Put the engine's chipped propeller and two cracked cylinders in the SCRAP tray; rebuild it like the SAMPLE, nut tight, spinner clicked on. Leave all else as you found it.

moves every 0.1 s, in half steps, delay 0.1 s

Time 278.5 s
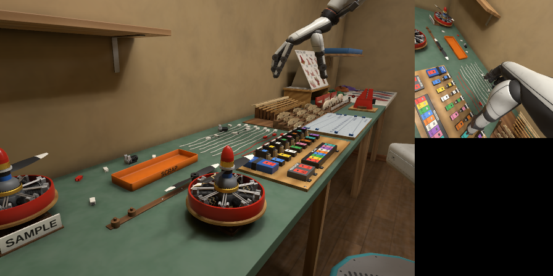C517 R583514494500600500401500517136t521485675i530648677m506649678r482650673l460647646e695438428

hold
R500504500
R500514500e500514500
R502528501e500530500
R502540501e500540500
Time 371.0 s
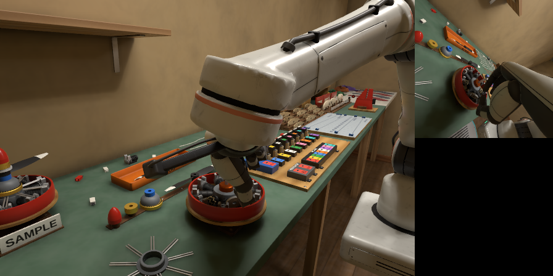C517 R519562364530590531480474594005t524548655i525585656m509562606r486557594l470556585e593489372

R500524507
R500518507
R500516507
hold
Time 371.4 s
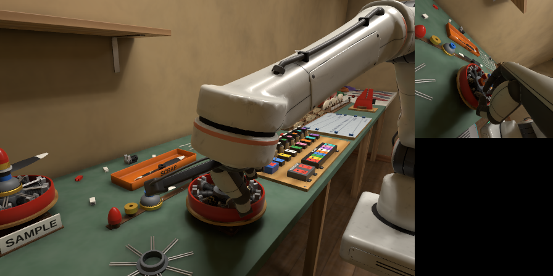C517 R519567365530590531480474594005t524548655i525585656m509562606r486557594l470556585e592490372

R502502501
R502502501
hold
Rt501502501i500497500
Rt501504501i501495500
Ri500495500
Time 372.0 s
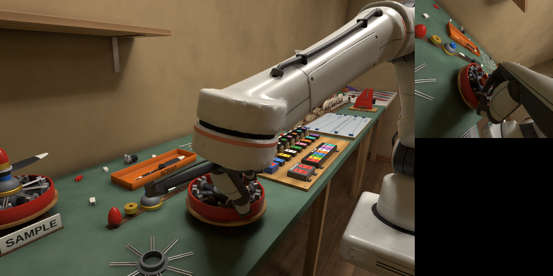C517 R518568366530590531479474594001t524551654i525584657m509562606r486557594l470556585e592490373

Rt500503500i500495500
Rt500503500i500495500
Rt500503500i501495500
Rt500504500i501495500
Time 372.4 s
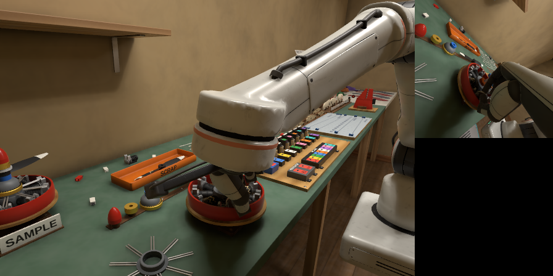C517 R518568366530590531480474594000t524555655i526578657m509562606r486557594l470556585e592490372

Rt500500499i500498499m500500499r500500499
Rt500502498i500497497m500500497r500500497l500500497
Rt501505497i501495496m500499495r500500496l501500496
Rm500500495r500500496
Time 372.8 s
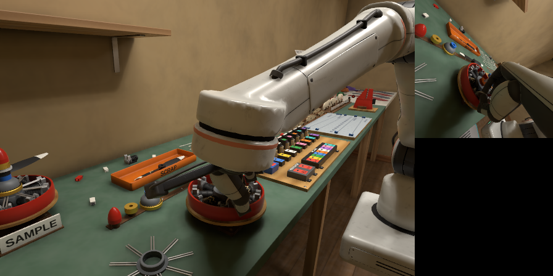C517 R518568366530590531480474594000t524555654i526576656m509562603r486557592l470556583e592490372

Rt501506498i501495498m500500495r500500496l501501496
Rt501505498m500500496r500500496
R502496501m500500496r500501496l501501497
Rm500500496r500501496l500501497
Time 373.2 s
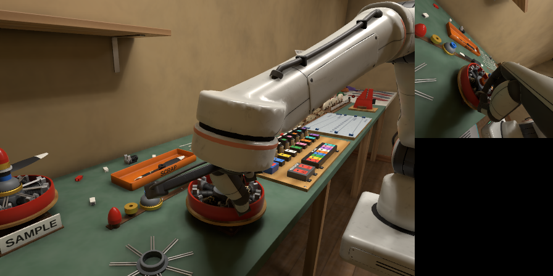C517 R518568366530590531480474594000t525556654i526576657m509562597r486557587l470557578e592490372

R501492498m500500496r500501496l500501497
R501488498m500500496r499501496l500501497
R502478497i501495497m500501496l500501497
R503472495r499502498
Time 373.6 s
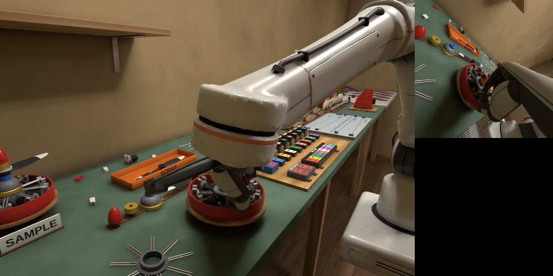C517 R518566365530590531480474594000t525556654i526576657m509562592r486558582l470558574e592490372

R504468493
R504468493
R502478497m500501499r500502498l500501499
hold
